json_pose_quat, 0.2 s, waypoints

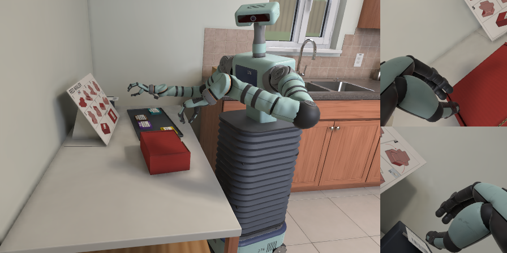R 569 -556 927, 83 -18 -53, 52 -12 85, 23, tips 13 22 104, 18 58 105, 3 57 105. L 505 212 1004, 14 -24 -96, -97 16 -18, 14, tips 12 -26 105, 17 -52 106, 4 -52 105. Base. Camera 891 1115 1359, -38 -85 -36, -92 39 5
{"right": {"position": [0.569, -0.556, 0.927], "rotation": [0.378, 0.683, 0.547, 0.303], "gripper": 0.023, "thumb": [0.013, 0.022, 0.104], "index": [0.018, 0.058, 0.105], "middle": [0.003, 0.057, 0.105]}, "left": {"position": [0.505, 0.212, 1.004], "rotation": [0.023, 0.633, -0.762, 0.135], "gripper": 0.014, "thumb": [0.012, -0.026, 0.105], "index": [0.017, -0.052, 0.106], "middle": [0.004, -0.052, 0.105]}, "base": [0.000, 0.000, 0.000]}

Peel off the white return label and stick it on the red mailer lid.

{"right": {"position": [0.594, -0.602, 0.920], "rotation": [0.379, 0.685, 0.545, 0.301], "thumb": [0.013, 0.021, 0.104]}, "left": {"rotation": [0.024, 0.633, -0.762, 0.135]}}
